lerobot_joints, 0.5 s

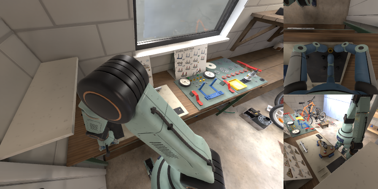R joints -48 34 119 -13 22 -1, 262 322 16, 0 1 -100, 49 87 1, 22, tips 0 -19 132, 16 9 132, -16 9 133. Torso joints 283. Base. Head -22 51. Camera 43 182 709, 59 -23 -77, -37 -93 0
{"j1.pos": -47.7, "j2.pos": 34.3, "j3.pos": 119.2, "j4.pos": -13.0, "j5.pos": 21.6, "j6.pos": -1.2, "grip.pos": 15, "thumb_x.pos": 0.0, "thumb_y.pos": -18.8, "thumb_z.pos": 132.4, "index_x.pos": 16.3, "index_y.pos": 9.2, "index_z.pos": 132.5, "middle_x.pos": -16.2, "middle_y.pos": 9.3, "middle_z.pos": 132.6, "t1.pos": 283.3, "forward.pos": 0.0, "left.pos": 0.0, "turn_left.pos": 0.0, "pan.pos": -21.6, "tilt.pos": 50.8}

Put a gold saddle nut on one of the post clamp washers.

{"j1.pos": -47.7, "j2.pos": 34.5, "j3.pos": 119.2, "j4.pos": -13.2, "j5.pos": 21.4, "j6.pos": -1.1, "grip.pos": 8, "thumb_x.pos": 0.0, "thumb_y.pos": -13.8, "thumb_z.pos": 132.4, "index_x.pos": 12.3, "index_y.pos": 7.2, "index_z.pos": 132.5, "middle_x.pos": -12.2, "middle_y.pos": 7.4, "middle_z.pos": 132.6, "t1.pos": 283.3, "forward.pos": 0.0, "left.pos": 0.0, "turn_left.pos": 0.0, "pan.pos": -21.5, "tilt.pos": 50.8}
